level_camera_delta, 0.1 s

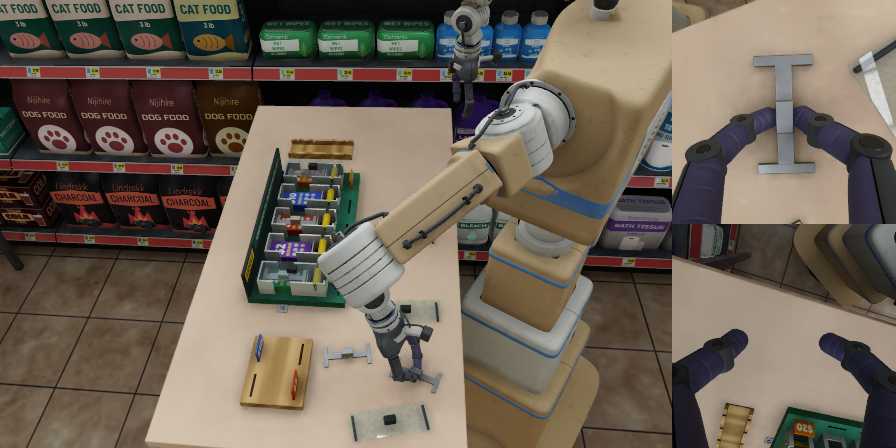R 264 874 1227, 0 100 0, 15 0 -99, 54, tips 0 -36 146, 0 35 146. L 92 1034 578, 37 91 -17, -41 -1 -91, 9, tips 0 14 146, 0 -12 147. Base. Camera 1051, -4 72 69, 100 6 0

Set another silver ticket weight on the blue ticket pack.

R500500500500500500501t500500500i500501500 L500500500500500500491t500481491i500525486 B500500500
